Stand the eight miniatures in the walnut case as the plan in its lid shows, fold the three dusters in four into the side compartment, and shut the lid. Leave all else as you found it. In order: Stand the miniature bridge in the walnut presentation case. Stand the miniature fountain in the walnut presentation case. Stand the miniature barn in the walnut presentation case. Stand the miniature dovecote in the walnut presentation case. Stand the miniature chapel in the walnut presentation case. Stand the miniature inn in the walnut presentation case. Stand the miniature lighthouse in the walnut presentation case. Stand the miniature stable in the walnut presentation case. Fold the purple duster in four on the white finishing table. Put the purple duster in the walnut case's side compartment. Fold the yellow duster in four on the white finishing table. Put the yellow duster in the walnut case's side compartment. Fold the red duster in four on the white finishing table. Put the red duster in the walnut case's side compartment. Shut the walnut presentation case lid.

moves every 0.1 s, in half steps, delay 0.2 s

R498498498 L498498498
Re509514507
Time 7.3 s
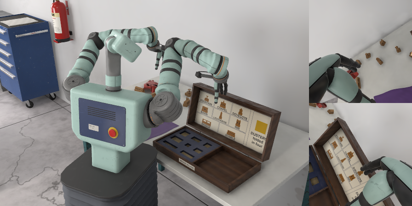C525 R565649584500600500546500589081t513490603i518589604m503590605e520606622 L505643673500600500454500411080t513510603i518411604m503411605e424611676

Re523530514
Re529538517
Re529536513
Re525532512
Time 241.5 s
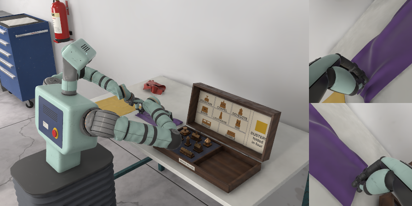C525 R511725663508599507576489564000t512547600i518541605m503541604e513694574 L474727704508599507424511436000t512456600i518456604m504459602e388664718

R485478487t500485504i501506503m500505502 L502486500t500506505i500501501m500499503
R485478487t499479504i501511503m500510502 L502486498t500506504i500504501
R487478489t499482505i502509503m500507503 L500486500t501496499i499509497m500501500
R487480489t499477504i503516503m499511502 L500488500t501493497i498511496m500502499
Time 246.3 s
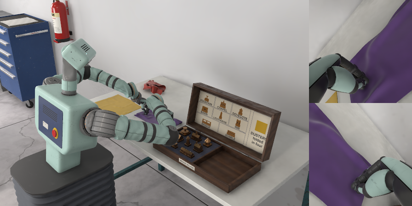C525 R513730670500600500576500565000t511540603i518537604m503538605e510694581 L482730706500600500424500435000t512457602i518457605m504460604e396665716

B492500500
B479500500
B465500500
B454500500
B446500500
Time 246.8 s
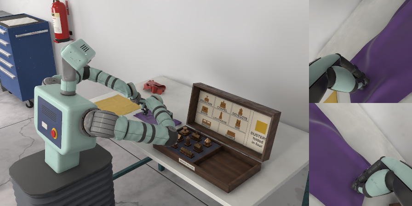C525 R509730667500600500576500565000t511540603i518537604m503538604e504694575 L478730703499600500424499435000t512456602i518459605m504460604e389665710

B443500500
B444500500
B448500500
B457500500
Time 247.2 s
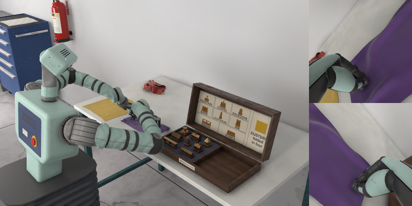C525 R490730650501600500576499565000t511541602i518537604m503538605e486694560 L459730686500600500424500435000t512456602i518458605m504460604e371665694

B469500500
B484500500
hold
Rt503510496i499494497m501498498
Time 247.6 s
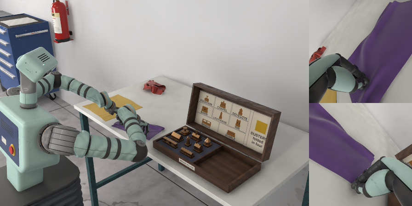C525 R477729639501600501576499565000t511541602i518537604m503538605e475694551 L446729675500600500424500435000t512456602i518458605m504460604e361666685

Rt502506497i500497499m501500499
Rt501504498i501499500m500501500
Rt500498500i501502501m500502501
Rt500497500
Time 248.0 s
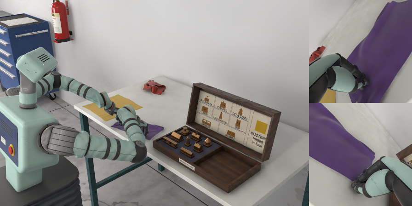C525 R478730640500600500576500565000t511540603i519540605m503540605e475694551 L447730676499600500424499435000t512457602i518459605m504460604e361665685

hold
Rt499499500
Rt499500500i500499500
L498496498
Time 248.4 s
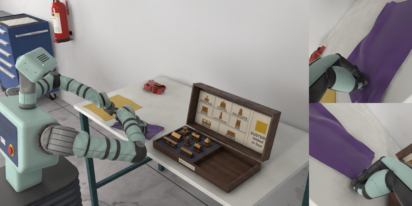C525 R478730639500600500576500565000t511538602i520541605m503541605e475694551 L447730676500600500424500435000t512457602i518459605m504460604e361665685

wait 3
Rm499501500
hold
Rt500499499
hold
Rt500499500
hold
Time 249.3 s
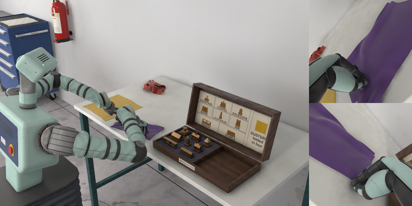C525 R478730639500600500576500565000t511538602i520541605m502541605e475694551 L447730676499600500424500435000t512456602i518459605m504460604e361665685

hold
hold
hold
Rm501500500
hold
hold
Rm500499500
hold
hold
hold
hold
Rt500501500
hold
hold
Ri499499500
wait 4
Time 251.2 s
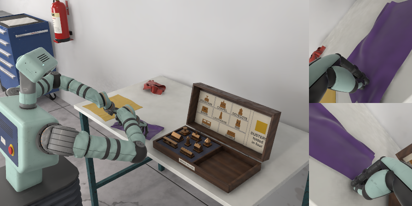C525 R478730639500600500576500565000t511538602i519541605m503541606e475694551 L447730676499600500424500435000t512456602i518459605m504460604e361665685

hold
hold
hold
Rt500500499
hold
hold
Ri501500500
hold
hold
hold
hold
hold
hold
hold
hold
Rt500501500
hold
hold
Ri499500500
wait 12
Rm501499499
hold
hold
hold
hold
hold
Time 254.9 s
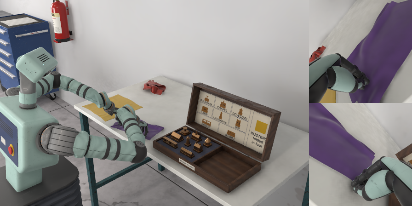C525 R478730639500600500576500565000t511537601i520541605m503541605e475694551 L447730676499600500424500435000t512456602i518459605m504460604e361665685

Rt500500499
Ri501500500m500499500
hold
hold
hold
Rt500501500
Ri499500500
hold
hold
hold
Rm500499499
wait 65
Ri500499500
hold
hold
hold
hold
hold
hold
hold
hold
hold
hold
hold
hold
hold
Ri499499500
hold
Ri499498499
hold
Ri500499500
Rt500501500
hold
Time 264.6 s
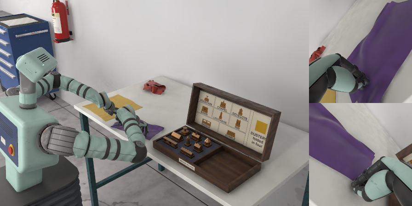C525 R478730639500600500576500565000t511536602i519539605m503541605e475694551 L447730676499600500424500435000t512456602i518459605m504460604e361665685

hold
hold
hold
Rt500500499m499500500
hold
hold
hold
Rm501499500
hold
hold
hold
Rm500499499
hold
hold
hold
hold
hold
Rt501501500
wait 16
Rt500501500
hold
hold
hold
hold
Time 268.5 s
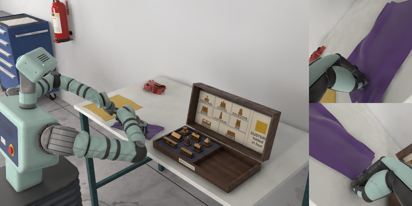C525 R478730639500600500576500565000t510536601i519539604m503541605e475694551 L447730676499600500424500435000t512456602i518459605m504460604e361665685

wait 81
Ri500501500
hold
hold
hold
hold
hold
Rt500500499
hold
hold
hold
hold
hold
hold
hold
hold
hold
hold
hold
Ri501502501
hold
hold
Rt500501500
Ri500499500
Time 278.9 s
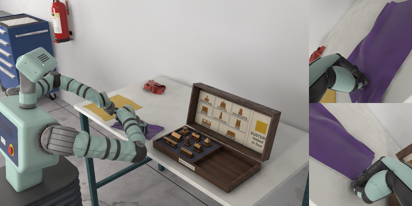C525 R478730639500600500576500565000t511536601i520541605m503541605e475694551 L447730676499600500424500435000t512456602i518459605m504460604e361665685

hold
hold
Ri499499500
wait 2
R500490500
R502484502
R507482509
R513482517
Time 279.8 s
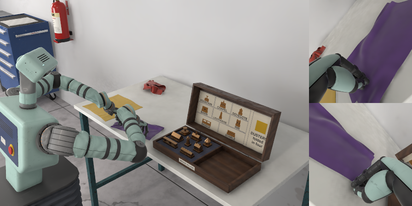C525 R478729640500600500576500565000t510536601i519540605m503541605e475693551 L447730676499600500424500435000t512456602i518459605m504460604e361665685

R518486526
R523494530
R522500528
R518504524
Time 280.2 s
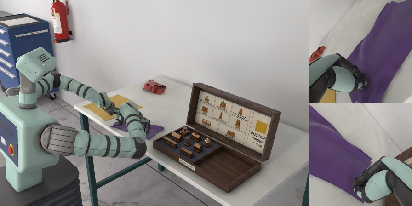C525 R482727645500600500576500565000t510536601i519540605m503541605e474691556 L447730676499600500424500435000t512456602i518459605m504460604e361665685

R513506517
R507508509
R502508502
R500506500
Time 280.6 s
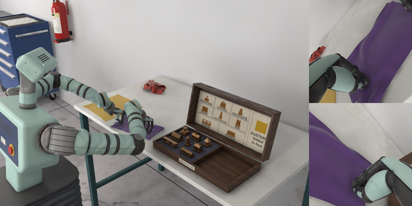C525 R486729650500600500576500565000t510536601i519540605m503541605e473691559 L447730676499600500424500435000t512456602i518459605m504460604e361665685

R498502498
R498500498t500502501i499497499m500496500
Rt502513496i498490495m501492497
Rt504524489i497483491m502489495
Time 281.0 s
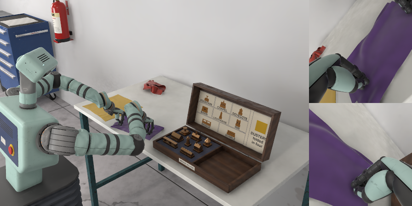C525 R486730650500600500576500565000t510535602i519539605m503540605e473691559 L447730676500600500424500435000t512456602i518459605m504460604e361665685

Rt506530484i498479488m502488493
hold
hold
R498500498i498484490
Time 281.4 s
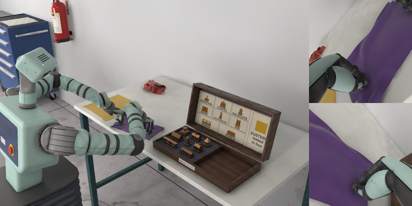C525 R486730650500600500576500565000t510539602i517535603m503540606e473691559 L447730676500600500424500435000t512456602i518459605m504460604e361665685

Rt507528485
hold
Rt507528484
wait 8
R496500496 L498498498
R495500493
R493502491 L496498496
